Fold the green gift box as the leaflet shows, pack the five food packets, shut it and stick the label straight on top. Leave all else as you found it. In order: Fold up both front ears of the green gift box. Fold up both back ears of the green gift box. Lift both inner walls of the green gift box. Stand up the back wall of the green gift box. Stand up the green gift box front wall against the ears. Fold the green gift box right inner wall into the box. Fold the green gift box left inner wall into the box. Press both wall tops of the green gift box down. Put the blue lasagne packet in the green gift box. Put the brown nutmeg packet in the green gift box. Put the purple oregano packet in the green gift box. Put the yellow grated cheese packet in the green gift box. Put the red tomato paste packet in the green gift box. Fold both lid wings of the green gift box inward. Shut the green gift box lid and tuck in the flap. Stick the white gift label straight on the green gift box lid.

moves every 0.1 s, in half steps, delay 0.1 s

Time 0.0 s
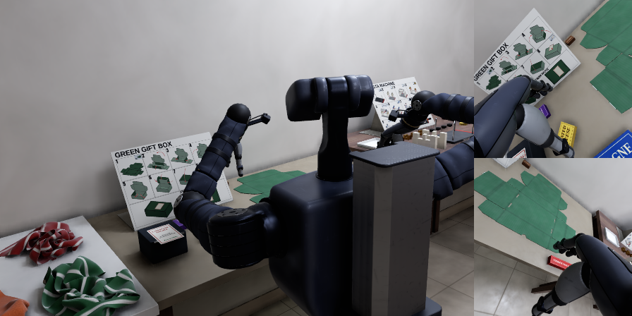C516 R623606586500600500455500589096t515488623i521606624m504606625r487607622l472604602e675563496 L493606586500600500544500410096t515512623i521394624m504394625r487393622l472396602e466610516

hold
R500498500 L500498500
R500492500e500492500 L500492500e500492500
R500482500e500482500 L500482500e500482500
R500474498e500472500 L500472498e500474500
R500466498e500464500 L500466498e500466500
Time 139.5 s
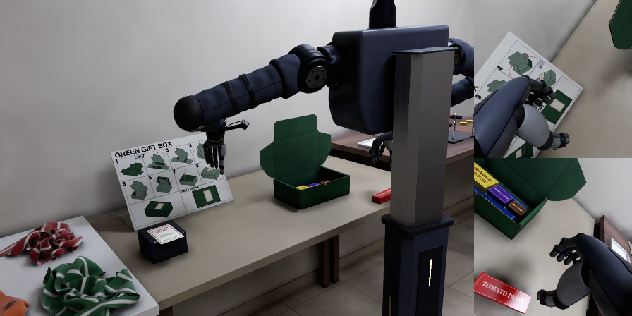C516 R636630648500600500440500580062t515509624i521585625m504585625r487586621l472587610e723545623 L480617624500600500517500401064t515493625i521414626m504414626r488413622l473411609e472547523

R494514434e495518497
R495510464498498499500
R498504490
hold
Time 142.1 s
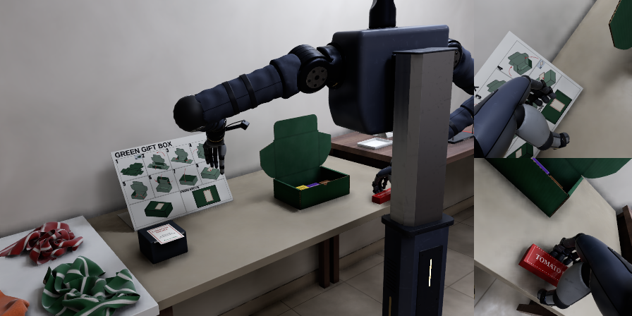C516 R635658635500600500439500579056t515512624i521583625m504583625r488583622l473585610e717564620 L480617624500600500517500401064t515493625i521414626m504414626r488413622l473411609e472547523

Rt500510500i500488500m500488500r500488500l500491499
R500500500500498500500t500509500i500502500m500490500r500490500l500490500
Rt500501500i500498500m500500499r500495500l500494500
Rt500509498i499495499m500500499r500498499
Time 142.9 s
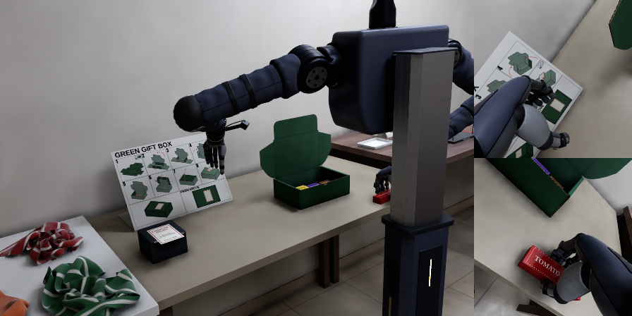C516 R635658635500600500438500578031t516525624i521571625m504571625r487570622l472570609e717564620 L480617624500600500517500401064t515493625i521414626m504414626r488413622l473411609e472547523

Rm500494499r501496499
Rt500519495
R500494500
R500464500
R494434501
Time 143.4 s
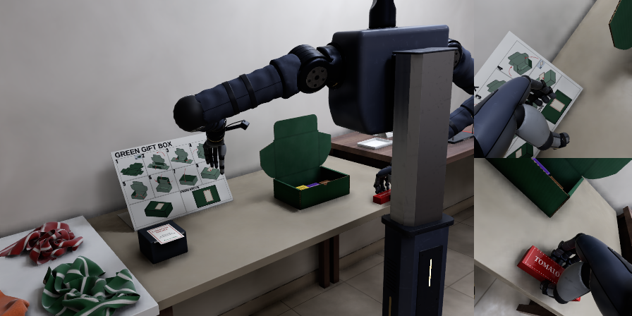C516 R635658635500600500438501578031t516524624i521570625m504570625r488569622l472567609e717563620 L480617624500600500517500401064t515493625i521414626m504414626r488413622l473411609e472547523

R470424503502502500500
R440430507e480508526
R412446509500502500500e453540536
R394460512e429564538
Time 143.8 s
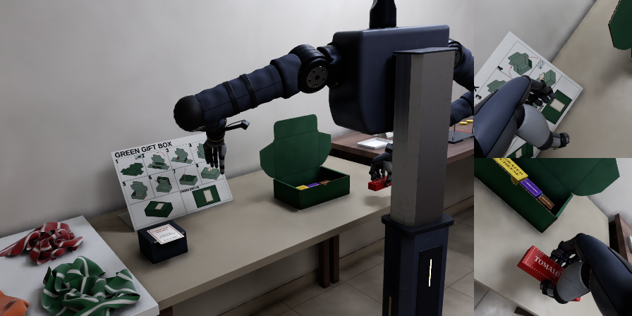C516 R629643635500600501439500579031t516524624i521570625m504569625r488569622l472567609e717560623 L480616624500600500517500401064t515493625i521414626m504414626r488413622l473411609e472547523

R385466512500502500500e413574538
R382468515500504500500e398570537
R382472515500504500500e389562536
R383474517500504500500e384552533
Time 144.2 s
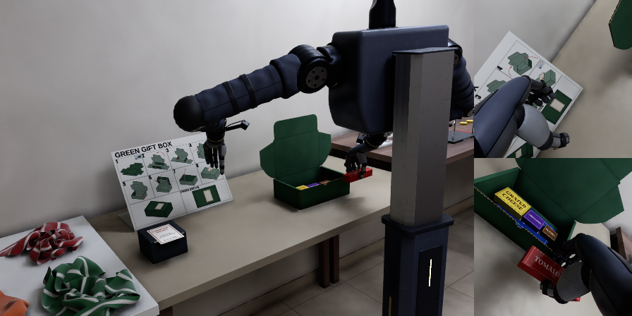C516 R604635638500600500441500580031t516524624i521570625m504569625r488569622l472567609e699575631 L480617624500600500517500401064t515493625i521414626m504414626r488413622l473411609e472547523

R384482522500506500500e381542527
R385490526500506500500e382532521
R390498529500506502500t499519495i500490498l501499500e388522513
R400502531500506502500e401512508
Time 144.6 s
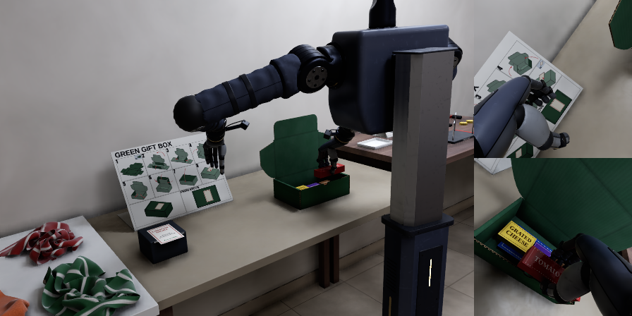C516 R579631643501600500444501583031t516524624i521570625m504569625r488569622l472567609e672585637 L480617624500600500517500401064t515493625i521414626m504414626r488413622l473411609e472547523

R420502526500506500500e418506504
R441502521502504501500e440502500
R470500512502502501500
R493498504
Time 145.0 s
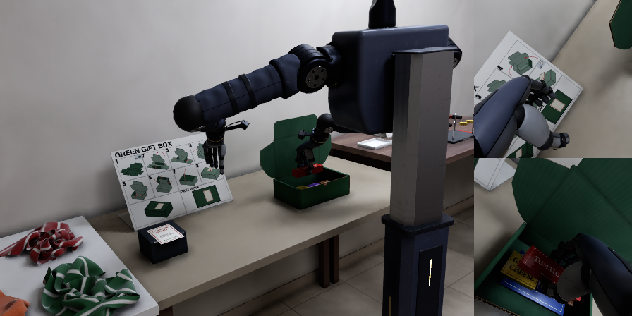C516 R560632649501600500447501585031t516524624i521570625m504570625r488569622l473567610e654587638 L480617624500600500517500401064t515493625i521414626m504414626r488413622l473411609e472547523

hold
hold
R500514500
R498530500
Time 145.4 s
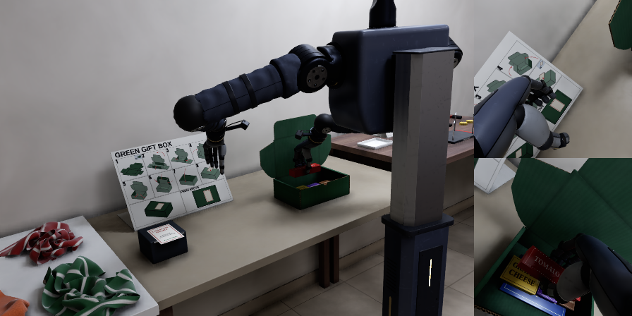C516 R559632649500600500447500585031t516524624i521570625m504570625r488569622l473567610e653586638 L480617624500600500517500401064t515493625i521414626m504414626r488413622l473411609e472547523

R498548500
R500562500
R502554500
R502534500t498514497i500492499m500496499r500498500
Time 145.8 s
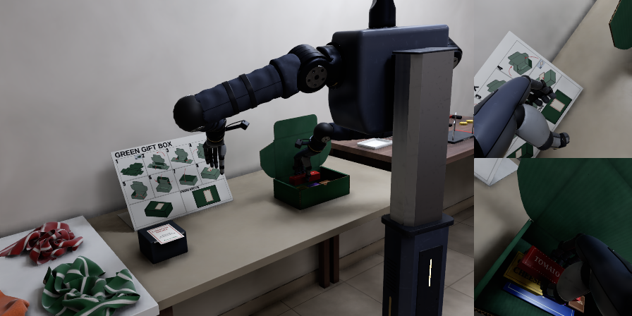C516 R559642650500600500447500585031t516524624i521570625m504570625r488569622l473567610e653589635 L480617624500600500517500401064t515493625i521414626m504414626r488413622l473411609e472547523

R500516498t499505499i500497499m500499499r500499500l500499500e498500500
Rt500499500i500501500m500501500r500501500l500501500
Rt500498500i500502500m500502500r500502500l500503500
Rt500498500i500504500m500504500r500504500l500504500
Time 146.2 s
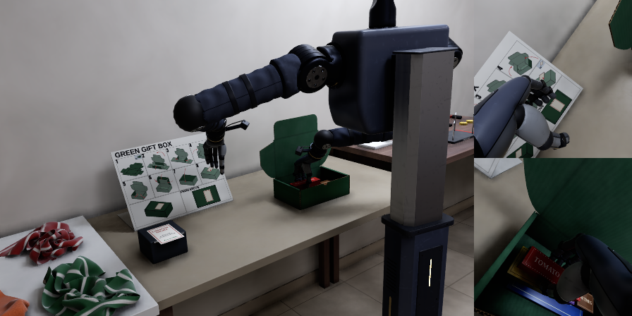C516 R559647650500600500447500585033t516522624i521570625m504570625r488569622l473568610e653590635 L480617624500600500517500401064t515493625i521414626m504414626r488413622l473411609e472547523

Rt500497500i500504500m500504500r500505500l500505500
Rt500496500i500505500m500505500r500506500l500509500
Rt499497500i500503500
hold
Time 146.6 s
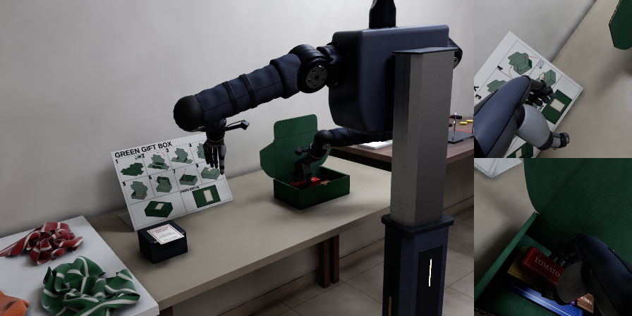C516 R559646649500600500447500585042t516519624i521575626m504575625r487575622l473575610e653590635 L480617624500600500517500401064t515493625i521414626m504414626r488413622l473411609e472547523

hold
hold
hold
R502464501 L536490504501492496500t500492500i500507500m500509500r500508500l500509500
R505428503500500502500t500505500i500495500m500496500r500495500l500498500 L572480509502482493500t500489500i500511500m500512500r500511500l500513500
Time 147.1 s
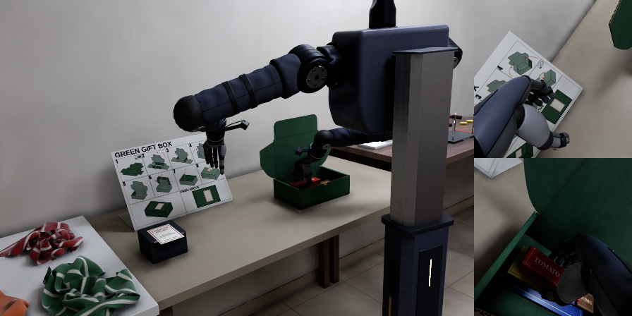C516 R559646649500600500447500585045t515517624i521577626m504577625r487577622l473579610e653590635 L481616624501600500518500402063t515492625i521414626m504414626r488413622l473412609e472547523

R518404508499498506500t500506500m500495500l500491500 L600474512504476491500t500489500i500511500m500513500r500512500l500512500
R536394514499498511500t500506500i500494500m500495500r500495500e549468533 L612470513505474488500t500490500i500512500m500511500r500512500l500510500
R550392519498496515500t500504500i500494500m500495500r500495500l500497499e568460535 L619468514505472488500t500491500i500506500m500506500r500506500l500505500
R557394523497494519500t500504500m500495500r500496500l500498500e581458527 L615468517503472489500t500497500i500505500m500504500r500505500l500504500
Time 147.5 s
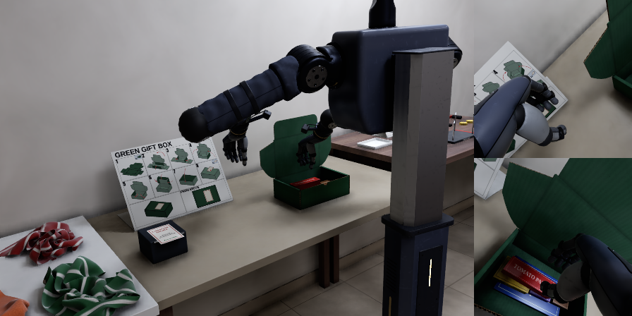C516 R564624651494600500447497584033t515523624i521571626m504572625r487572622l473571610e659585640 L503611627508600504536501407034t515479625i521430626m504430626r488429622l473428609e474555527

R560394524497494519500t500504499m500499500l500499500e588454522 L595468528503472489500m500502499
R558394525497494519500t500511497i499494498m500498499e584450516 L568470543505474488500t500496499i500504499m500502499
R546400526497494519500t499500500i499500500m500499500e571448513 L529474561505476488500t500497500i500501500m501500500
R528406530497494519500t500497501i500502500 L497478571505478488500
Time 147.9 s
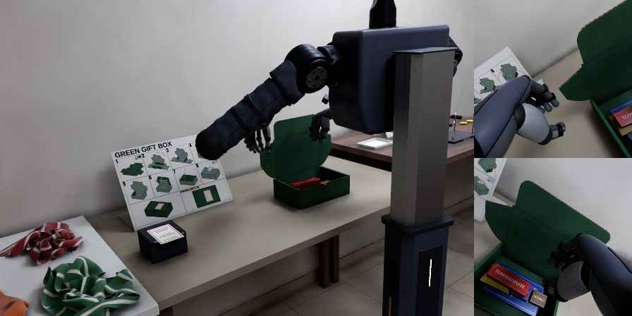C516 R576601656479598497444490582020t515531623i521564625m504568625r488568622l473570609e677575645 L522604635515598511554501416026t515474624i521434625m504433625r488432622l473430609e482572541

R494416541498496515500 L479482567506484490500i500499500
R462428548499496513500 L476488553505488495500
R438440550499496511500 L483494531503492497500
R430450550498496509500 L492498510
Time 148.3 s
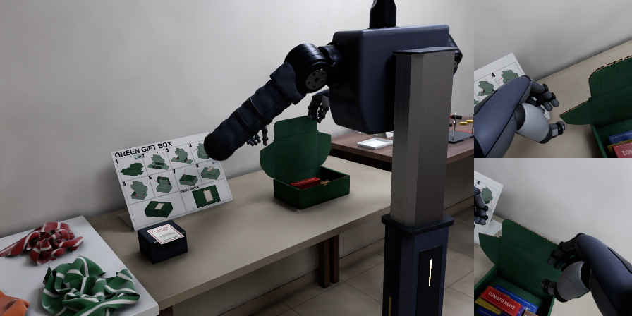C516 R573583666468595495442485580026t515527624i521567625m504567625r488568622l473570609e681567649 L518600648520597516564500423026t515474625i521433625m505432626r488432622l473430609e486577553

R438460542499496506500
R454470532501498504500
R475482516501500504500
R493494504500500502500
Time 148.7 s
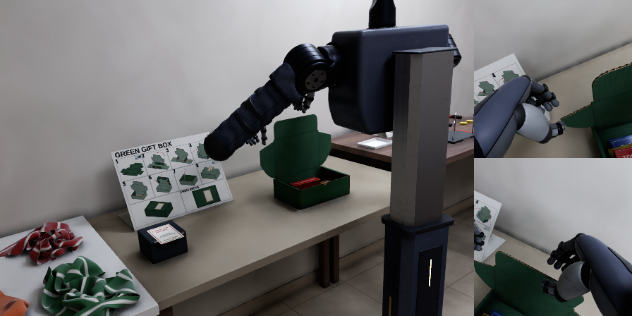C516 R560575674464593493441483579026t515527624i521568625m504567625r488568622l473570609e668564655 L518600648520597517565500424026t515474625i521433625m505432626r488432622l473430609e486577553

hold
hold
Re505494503
Re511478510
Re516466515
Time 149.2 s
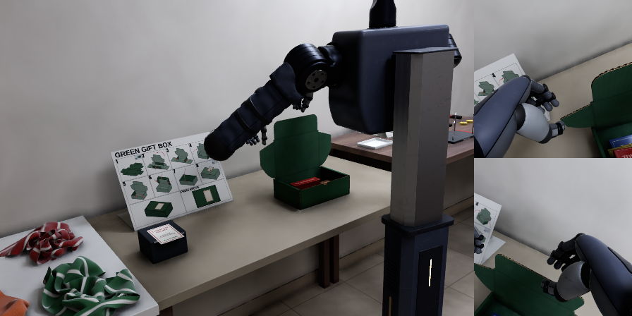C516 R560575674464593494441483579026t515527624i521568625m504567625r488568622l473570609e668563655 L518600648520597517565500424026t515474625i521433625m505432626r488432622l473430609e486577553

Re512466514
hold
hold
R500500500
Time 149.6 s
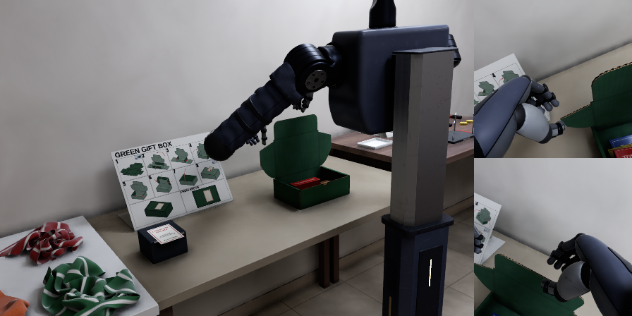C516 R560575674464593494441482579026t515527624i521568625m504567625r488568622l473570609e670557657 L518600648520597517565500424026t515474625i521433625m505432626r488432622l473430609e486577553

hold
hold
R499524504
R498550507
R497562505500502500500
